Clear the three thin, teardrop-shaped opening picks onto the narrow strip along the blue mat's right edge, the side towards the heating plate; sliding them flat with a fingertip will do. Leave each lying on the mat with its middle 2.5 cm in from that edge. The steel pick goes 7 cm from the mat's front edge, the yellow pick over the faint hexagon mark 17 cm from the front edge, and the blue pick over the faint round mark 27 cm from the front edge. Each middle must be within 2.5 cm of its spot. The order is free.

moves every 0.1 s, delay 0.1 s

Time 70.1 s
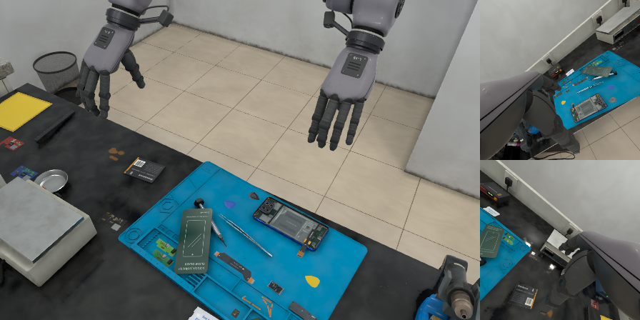C544 R437611413499600501446500416096t515488623i526605624m505606625r484606622l460602603e465542512 L541610392500600500552500585096t515512623i526395624m505394625r484394622l460398603e584556487

hold
B503500495
B512501482
B525502464
B535503450
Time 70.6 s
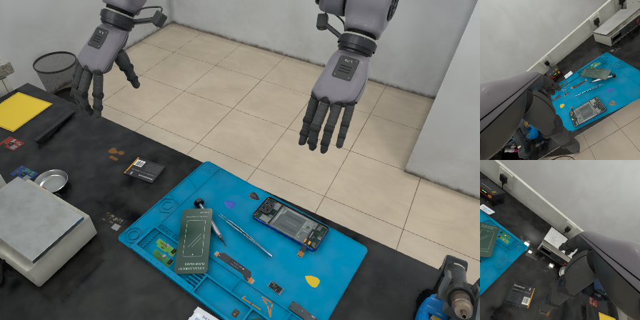C544 R428611414499600501442500419096t515488623i526605624m505606625r484606622l460602603e462542511 L531610387500600500557500582096t515512623i526395624m505394625r484394622l460398603e579557479

B542503440
B544503436
B543502436
B539502443
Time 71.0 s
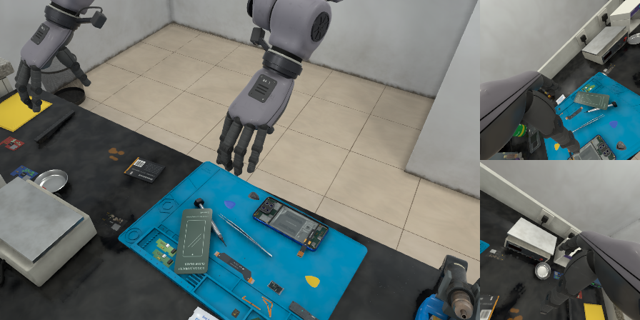C544 R396611419499600501428500431096t515488623i526605624m505606625r484606622l460602603e448542508 L492610373500600500572500570096t515512623i526395624m505394625r484394622l460398603e557557455

B531502455
B519502471
B508501487
hold
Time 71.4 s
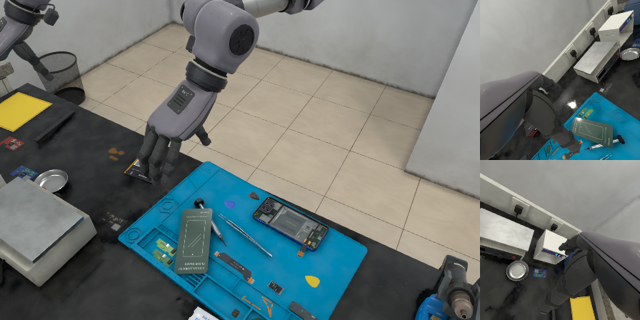C544 R380610424499600501421500438096t515488623i526605624m505606625r484606622l460602603e440542508 L470610369500600500578500563096t515512623i526395624m505394625r484394622l460398603e543556444

hold
hold
hold
hold
hold
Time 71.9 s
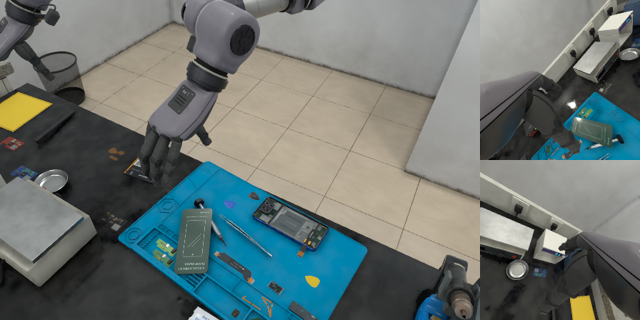C544 R381611424499600501421500438096t515488623i526605624m505606625r484606622l460602603e441542508 L472610369500600500578500563096t515512623i526395624m505394625r484394622l460398603e544556445

Lm500507500r500502500
Lm500533494r502520501l502508504
Lm500555473r504551487l508536505
Li500501500m500549457r505561457l512560485
Lm500526462r502540448l510552457
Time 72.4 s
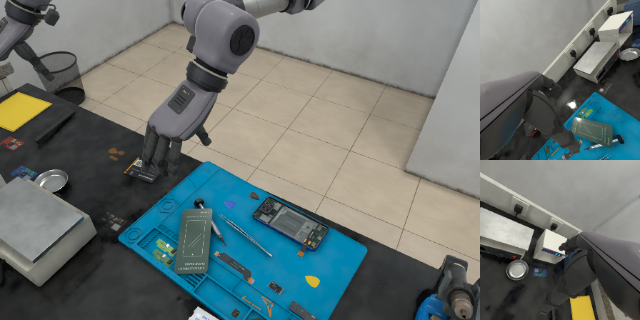C544 R381611424499600501421500438096t515488623i526605624m505606625r484606622l460602603e441542508 L472610369500600500578500563075t515512623i526395625m505449598r488448605l469438607e544556445

Lr500513463l504525456
Lm500503492r500502488
Lm500500494r500500495l500499491
R500499501 L501501501t500499500i499506501m500500496l500499496
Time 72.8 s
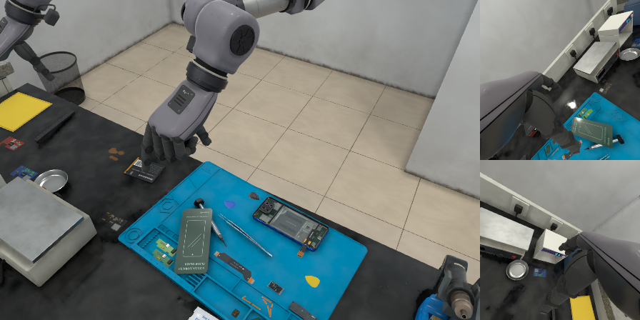C544 R381611424499600501421500438096t515488623i526605624m505606625r484606622l460602603e441542508 L472610369500600500578500563071t515512623i526396624m505457576r489461569l473463562e544556445

R499494503500502500500 L507504507500499500500t500495501i499509501r500499497
R497488507500503500500 L515507514t500492501i499511501
R497482511500504500500 L520510519500499500500t500490501i499510499
R497477514501505500500 L522511521500498500500t500490501i499510494
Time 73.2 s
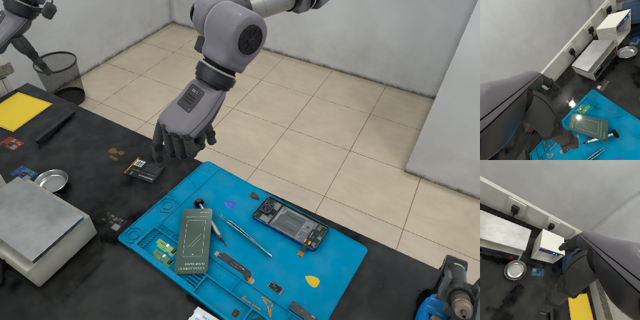C544 R380605427499600501419499442096t515488623i526605624m505606625r484606622l460602603e443544510 L477613375500600500577500564056t515504624i525409625m505457574r489460566l473463560e550557449

R498476516501506500500 L522511521500498500500t500490496i499510489
R499474517500507500500 L523512521500498500500t500489491i499509486
R501473519500507500500 L524513522500498500500t500489486i499509490
R502475519500506500500 L522512521500498500500t500490488i499509496
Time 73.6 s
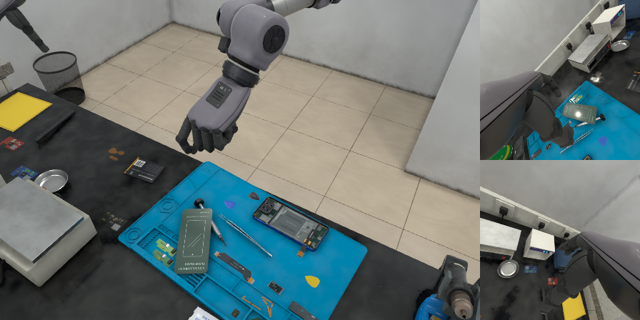C544 R379594435499600501413499450096t515488623i526605624m505606625r484606622l460602603e448548514 L487618384500600500575500566034t515489616i524423611m505457574r489460566l473463560e560556458

R502478517500506500500 L520510519500498500500t500491493i500504499
R503483514501505500500 L516508515t500491497i500504500
R502490508 L510505509500499500500t500497499i499506499l500500499
Lt501493498i499512496m500500497r500500498l500500498
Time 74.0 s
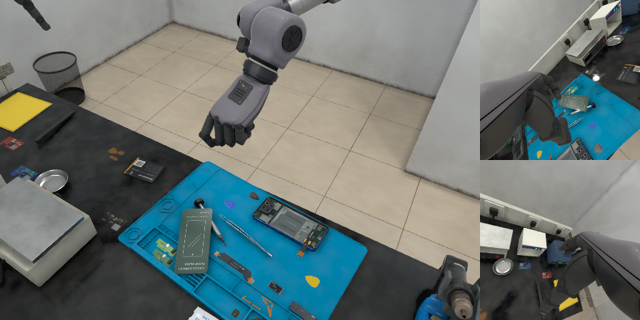C544 R381587441499600501410499456096t515488623i526605624m505606625r484606622l460602603e452550517 L494622391500600500573500568021t515479609i523430610m505457574r489460566l473463560e566554464

Lt500499500i500501500m500499500r500499500l500500499
Lt500498500i500501500m500500501r500500501
L500501500t499501501i500494502r500500501l500500501
R500504500e499504500 L500504500i500497501e500504499
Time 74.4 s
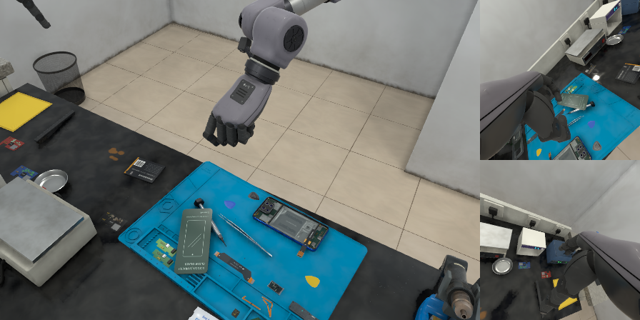C544 R380587441499600501410499456096t515488623i526605624m505606625r484606622l460602603e452550517 L494622391500600500573500568016t516476608i523434609m505456574r489460566l473463559e566554464

R500510500e499510501 L500509500e500510499
R500516500e500517501 L500516500e500516500
R500521500e500520501 L500522500e500520500
R500526500e500521501 L500526500e498521500
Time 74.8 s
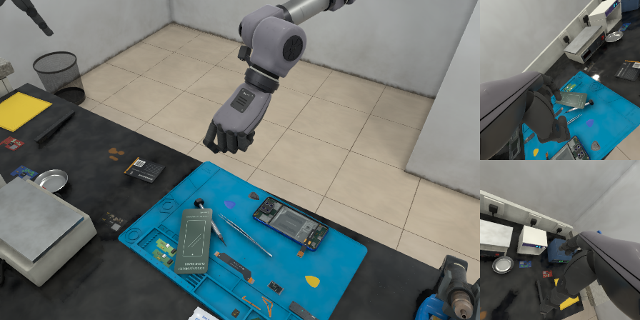C544 R380594441499600501410500456096t515488623i526605624m505606625r484606622l460602603e452556517 L494629391500600500573500568018t515477609i523431610m505457575r489460566l473463559e566561464

R500524500e500521501 L500523500e499520500
R500522500e500521501 L500522500e500521500
R500520500e500521501 L500521500e500521500
R500520500e500520501 L500520501e500520500
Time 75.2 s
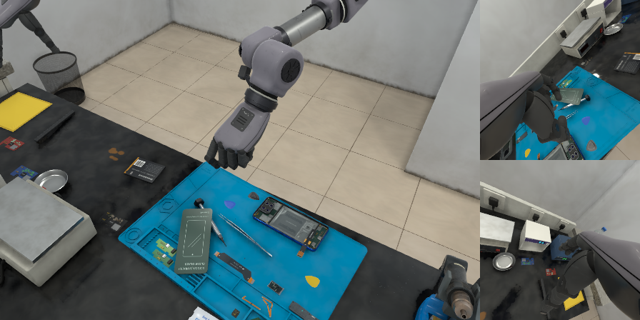C544 R380603441499600501410500456096t515488623i526605624m505606625r484606622l460602603e452563517 L494638391500600500573500568018t515477609i523431610m505457575r489460566l473463559e565568464

R500520500e500520501 L500519500e500520500
R500520500e499521500 L500520500e501520499
R500520500e500521500 L500520500e501521499
R500520500e500520500 L500520500e500520500
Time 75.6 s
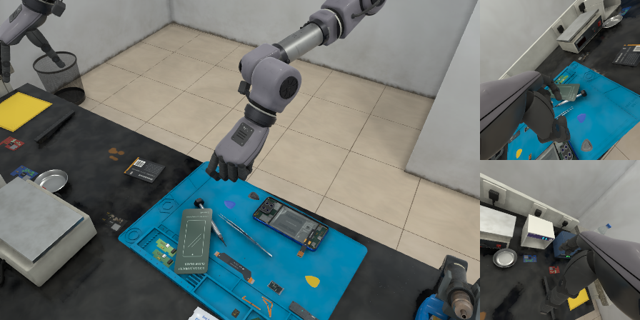C544 R380613441499600501410500456096t515488623i526605624m505606625r484606622l460602603e452575517 L494648391500600500573500568018t515477609i523431610m505457575r489460566l473463559e565579464

R500520500e500520500 L500520500e500520500
R500518500e500520500 L500519500e501519500
R500516500e499520500 L500516500e502520500
R500510500e499516499 L500510500e503516499
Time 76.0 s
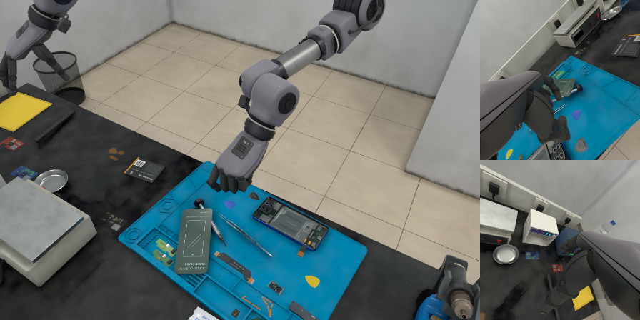C544 R380621441499600501410500456096t515488623i526605624m505606625r484606622l460602603e452584517 L494656391500600500573500568018t515477609i523431610m505457575r489460566l473463559e566588464

R500504499 L500504500
hold
hold
hold
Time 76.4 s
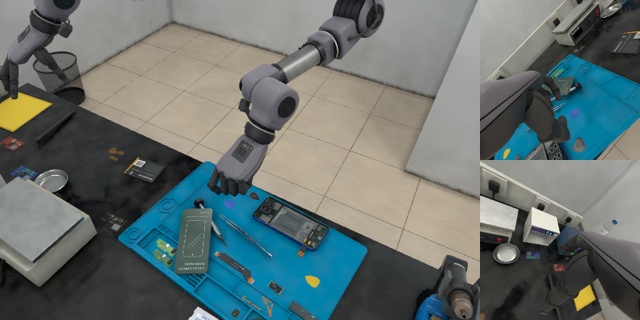C544 R380622440499600501410499456096t515488623i526605624m505606625r484606622l460602603e452585517 L494657391500600500573500568018t515477609i523431610m505457575r489460566l473463559e566590464

hold
L500513500
L500526500
L500527500
L501522500
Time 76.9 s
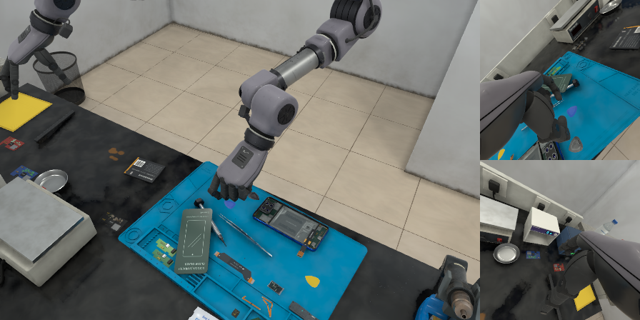C544 R380622441499600501410499456096t515488623i526605624m505606625r484606622l460602603e452585517 L494664391500600500573500568018t515477609i523431610m505457575r489460566l473463559e563591464

L500513500
hold
L500500500
hold
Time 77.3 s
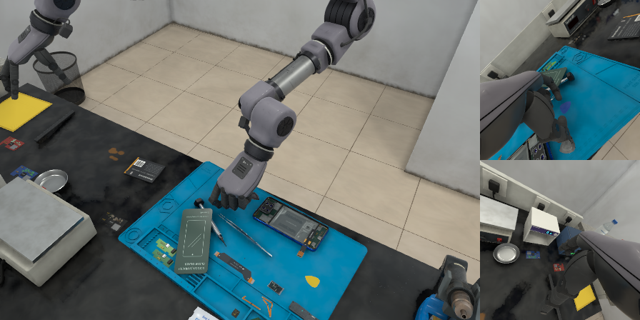C544 R380622440499600501410499456096t515488623i526605624m505606625r484606622l460602603e452585517 L494669391500600500573500568018t515477609i523431610m505457575r489460566l473463559e561591464

hold
hold
L498505499501502500500
L496509497501503500500
L496509497500502500500
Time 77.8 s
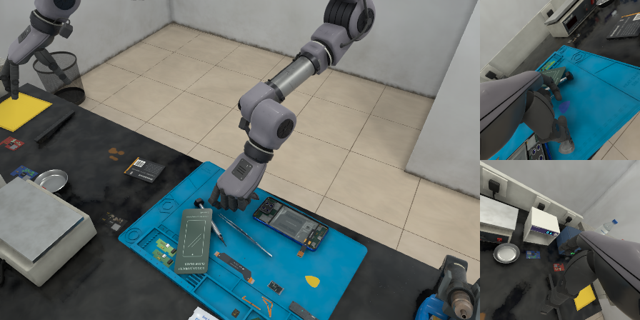C544 R380622441499600501410499456096t515488623i526605624m505606625r484606622l460602603e452585517 L494671390500600501575500566018t515477609i523431610m505457575r489460566l473463559e560591462

L498507499
L500504501
hold
Lt501500500
hold
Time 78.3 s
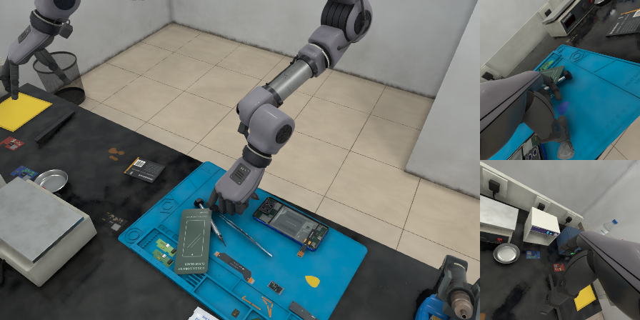C544 R381622440499600501410499456096t515488623i526605624m505606625r484606622l460602603e452585517 L493672390500600500575500566018t515477608i523431609m505457575r489460566l473463559e559592462

Lt501498500i500501500
Lt500495500i499504500
hold
Li500504501
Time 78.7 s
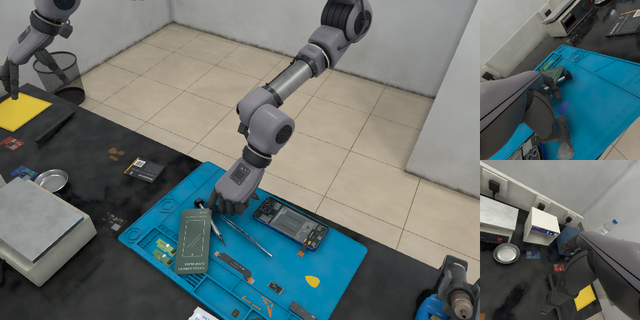C544 R380622440499600501410499456096t515488623i526605624m505606625r484606622l460602603e452585517 L493672390500600500575500566015t515475608i523433609m505457575r489460566l473463559e559592462

L501503501i499504501
Li499504501
Lt500498500i499505500
Lt500497500
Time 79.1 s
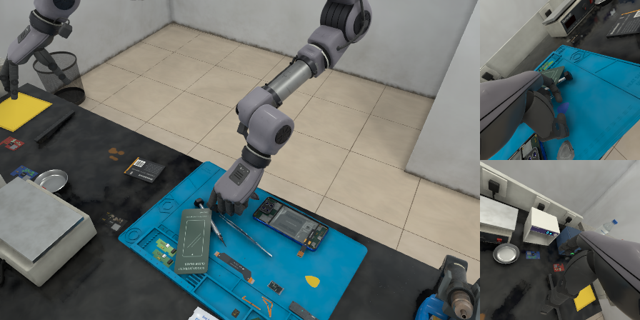C544 R380622440499600501410499456096t515488623i526605624m505606625r484606622l460602603e452585517 L492672389499600500575500566010t515472608i522436609m505457575r489460566l473463559e559592462

Lt500497500
Lt500501501i500500501
Lt500501500i500501500m500500499r500500499l500500499
Li500502500m500500498r500500498
Lt500499500m500500497l500500498
Lt500499500
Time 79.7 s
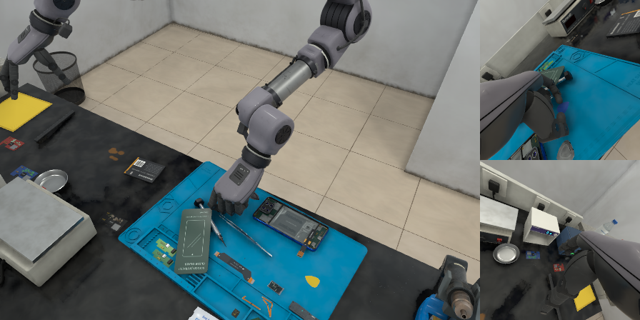C544 R380622440499600501410499456096t515488623i526605624m505606625r484606622l460602603e452585517 L493672389499600500575500566008t516471608i522439609m505457572r489460564l473462558e559592462

hold
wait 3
L502499502
L502495502
L501492501r500500499
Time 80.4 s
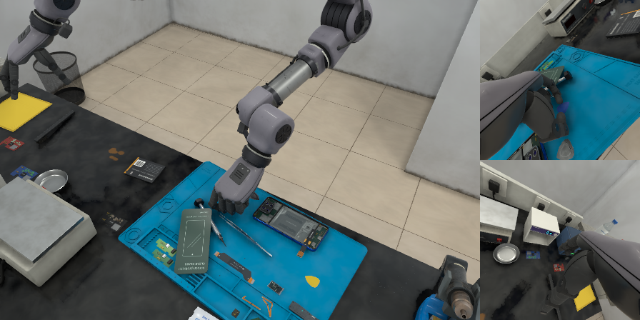C544 R381622441499600501410500456096t515488623i526605624m505606625r484606622l460602603e452585517 L493671390500600501575500566008t515471608i522439610m505457571r489460564l473463557e560592462

L500490500i500502499
L500494500
hold
Lt500499500
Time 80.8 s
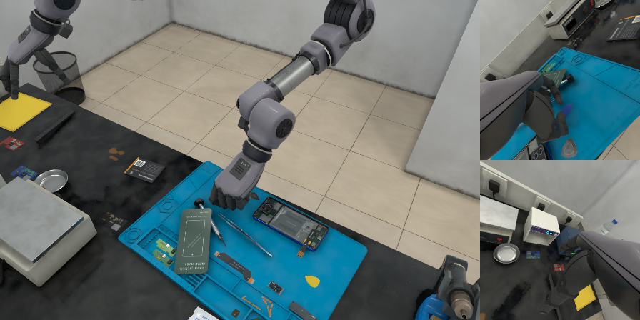C544 R380622441499600501410499456096t515488623i526605624m505606625r484606622l460602603e452585517 L493669390500600501575500566006t516470608i522441609m505457571r489460563l473463557e561591463

Lt500499501i500499501m500500503r500500503l500500502
Lt500499500i500500501
Lt500498500i500499500
Lt500499500i500498500
Lt500503500i501495500
Lt500507500i501492500
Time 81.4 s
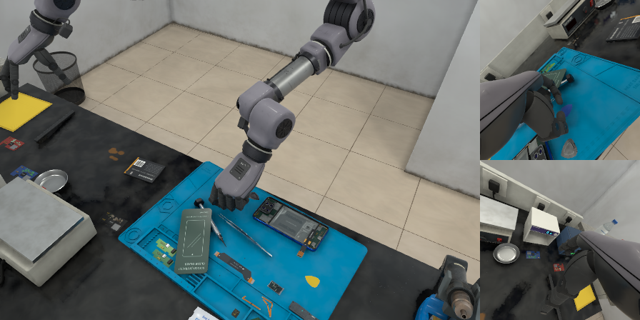C544 R380622441499600501410499456096t515488623i526605624m505606625r484606622l460602603e452585517 L493669390500600501575500566006t516468608i522439610m505457574r489460566l473463559e561591463

Lt500508501i501492500
L500499500t500505500
hold
L500499500t500501500
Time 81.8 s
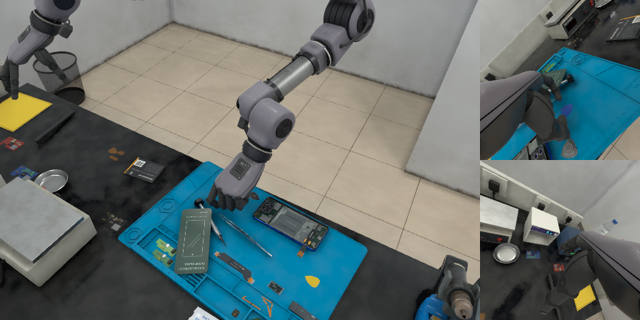C544 R380622441499600501410499456096t515488623i526605624m505606625r484606622l460602603e452585517 L493668390500600501575500566018t516476608i523431610m505457574r489460566l473463559e561591463

L501500500
L502502500
L502503500
hold
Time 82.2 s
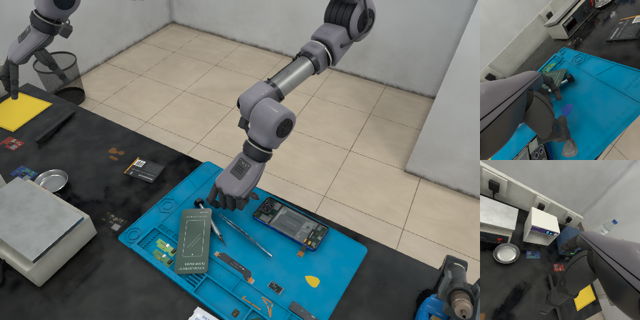C544 R380622441499600501410499456096t515488623i526605624m505606625r484606622l460602603e452585517 L494669390500600501575500566018t516477608i523430610m505457574r489460566l473463559e561591462

hold
L498504501499500500500
L498507502
L498508502
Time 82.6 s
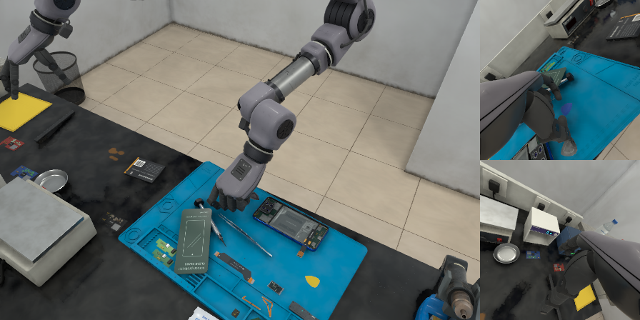C544 R380622440499600501410499456096t515488623i526605624m505606625r484606622l460602603e452585517 L493670390500600500575500566018t516477608i523430610m505457574r489460566l473463559e560591463

L499506501
L500503500
hold
hold
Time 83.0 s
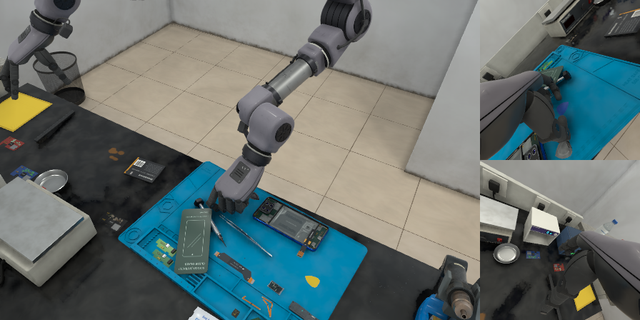C544 R380622441499600501410499456096t515488623i526605624m505606625r484606622l460602603e452585517 L493672391500600500575500566018t516477608i523430609m505457574r489460566l473463559e559592463

L500503500t500496500i500503500
Lt500495500i500505500
hold
L501503501i500504500
Li500504500
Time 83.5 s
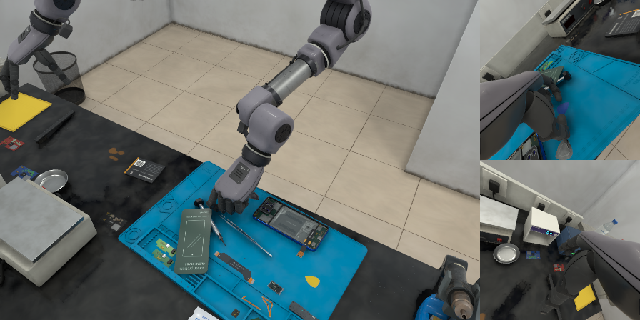C544 R380622440499600501410499456096t515488623i526605624m505606625r484606622l460602603e452585517 L493672390500600500575500566013t516473608i523434609m505457574r489460566l473463559e559592463

Li500504501
Lt500498501i500504501
Lt500497501
Lt500496500
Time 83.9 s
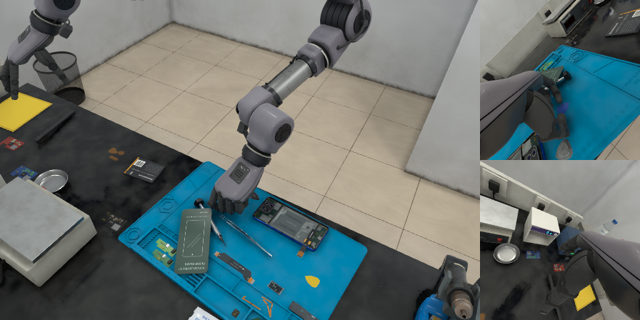C544 R380622440499600501410499456096t515488623i526605624m505606625r484606622l460602603e452585517 L493672390500600499575501566010t516472608i522438610m505457574r489460566l473463559e559592463

Lt500496500
Lt500498500
Lt500500499i500502500m500500499r500500499
Lm500500498r500500498l500500499
L501500502
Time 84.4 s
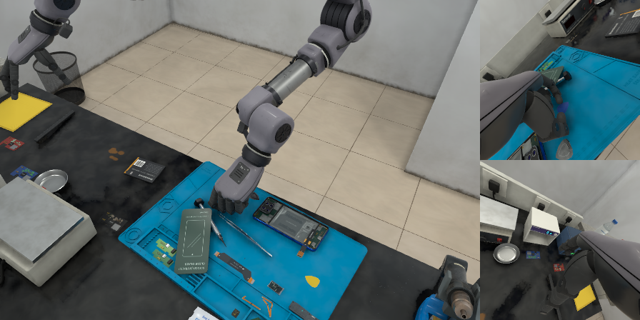C544 R380622440499600501410499456096t515488623i526605624m505606625r484606622l460602603e452585517 L493672390500600499575501566008t516471608i522439609m505457574r489460566l473463559e559592463

L502496502t500499500i500501500m500500498r500500498l500500498
L501492501t500498500i500502499
L500490500
L500494500
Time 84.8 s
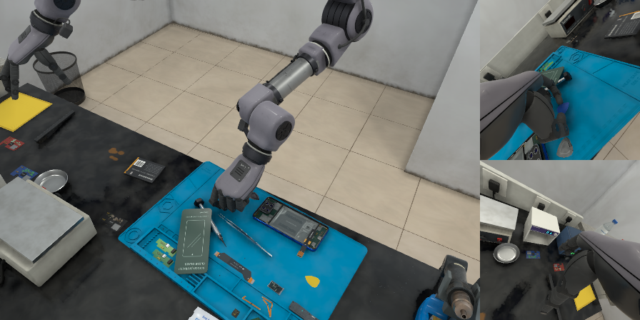C544 R380622441499600501410499456096t515488623i526605624m505606625r484606622l460602603e452585517 L493670391500600500575500566008t515471608i522440610m505457572r489460563l473463557e561591463

L500498500
hold
hold
L495496503500499500500
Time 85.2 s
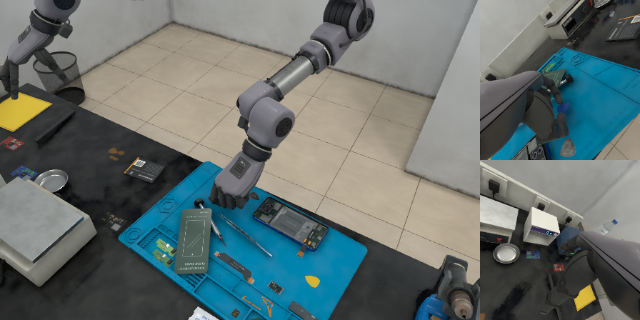C544 R380622441499600501410499456096t515488623i526605624m505606625r484606622l460602603e452585517 L493669391500600500575500566008t515471608i522440610m505457572r489460563l473463557e561591463

L488493506500498500500
L481493511500497500500
L476494514500497500500
L474498515500497500500
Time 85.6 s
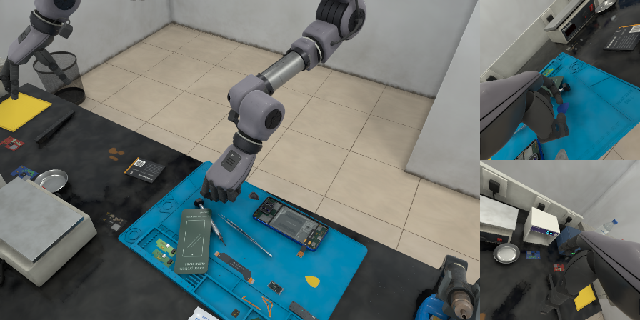C544 R380622441499600501410499456096t515488623i526605624m505606625r484606622l460602603e452585517 L486666395500600500573500569008t515471608i522440610m505457571r489460563l473463557e554593469

L474500514500497500500
L474500511500498500500
L472500508500498500500
L468500500500497500500
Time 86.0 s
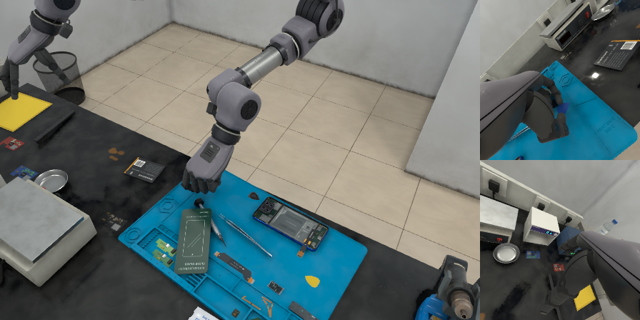C544 R381622441499600501410499456096t515488623i526605624m505606625r484606622l460602603e452585517 L474666400500600500570500572008t515471608i522440610m505457571r489460563l473463557e543593474

L466500490500497500500
L467499478500497500500
L470499470500497500500
L473499466499498500500
